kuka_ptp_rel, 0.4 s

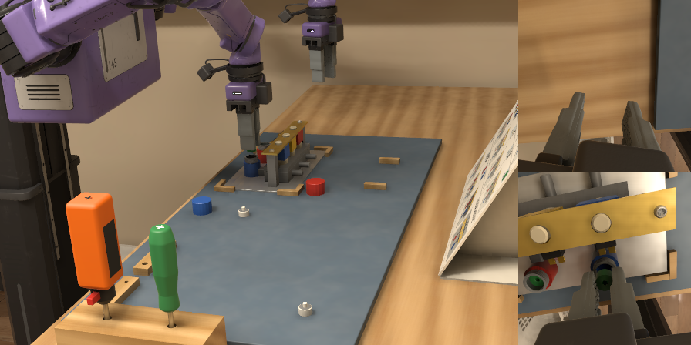R joints 115 10 63 113 -54 -72 116, 355 26 82, 0 0 -100, -6 -100 0, 16. L joints 75 84 106 115 -54 -111 47, 429 384 128, 0 0 -100, -34 -94 1, 40. Torso joints 741. Base. Camera 807 -1419 558, -27 90 -34, 96 27 -7

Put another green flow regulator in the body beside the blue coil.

R: PTP_REL {A1 -0.83, A2 -0.66, A3 -0.99, A4 -0.07, A5 -1.62, A6 1.35, A7 0.27}
R: GRIP(0.0)
